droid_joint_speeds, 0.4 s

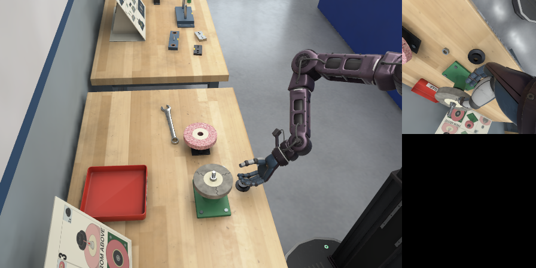R joints 49 63 -99 116 -14 -58 -67, 472 -261 98, 99 -15 -1, 1 13 -99, 34, tips 13 16 104, 17 63 105, 4 63 105, -10 63 102, -23 65 92. Torso joints 827. Base. Camera 864 322 940, -27 -65 -71, -94 33 5

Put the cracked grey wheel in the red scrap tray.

[0.14, -0.14, -0.02, -0.27, 0.13, 0.15, -0.32, 0.57, 0.000, 0.000, 0.000, 0.000, 0.000, 0.000, 0.000, 0.000, 0.000, 0.000, 0.000, 0.000, 0.000, 0.000, 0.000, 0.000, 0.000, 0.000, 0.000]
